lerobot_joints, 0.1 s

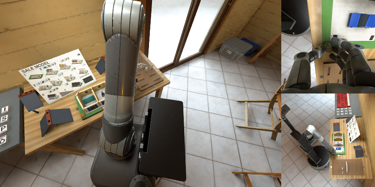R joints 96 28 13 132 -10 17 -34, 130 -412 38, 10 -10 -99, 64 -76 14, 18, tips 0 -20 175, 30 17 177, 0 21 178, -30 16 177. Torso joints 769. Base. Head -80 57. Camera -48 87 811, 9 -54 -83, -99 -17 0
{"j1.pos": 95.9, "j2.pos": 27.9, "j3.pos": 13.5, "j4.pos": 132.2, "j5.pos": -9.7, "j6.pos": 16.9, "j7.pos": -33.7, "grip.pos": 12, "thumb_x.pos": 0.0, "thumb_y.pos": -20.3, "thumb_z.pos": 175.2, "index_x.pos": 30.3, "index_y.pos": 17.2, "index_z.pos": 176.6, "middle_x.pos": 0.0, "middle_y.pos": 20.9, "middle_z.pos": 178.2, "ring_x.pos": -30.3, "ring_y.pos": 15.6, "ring_z.pos": 176.6, "t1.pos": 768.6, "forward.pos": 0.0, "left.pos": 0.0, "turn_left.pos": 0.0, "pan.pos": -80.3, "tilt.pos": 56.6}

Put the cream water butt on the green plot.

{"j1.pos": 96.0, "j2.pos": 27.7, "j3.pos": 13.6, "j4.pos": 132.2, "j5.pos": -9.7, "j6.pos": 17.1, "j7.pos": -33.8, "grip.pos": 14, "thumb_x.pos": 0.0, "thumb_y.pos": -22.8, "thumb_z.pos": 175.2, "index_x.pos": 30.3, "index_y.pos": 19.7, "index_z.pos": 176.6, "middle_x.pos": 0.0, "middle_y.pos": 23.0, "middle_z.pos": 178.2, "ring_x.pos": -30.3, "ring_y.pos": 18.1, "ring_z.pos": 176.6, "t1.pos": 768.5, "forward.pos": -0.1, "left.pos": 0.0, "turn_left.pos": 0.0, "pan.pos": -80.3, "tilt.pos": 56.6}
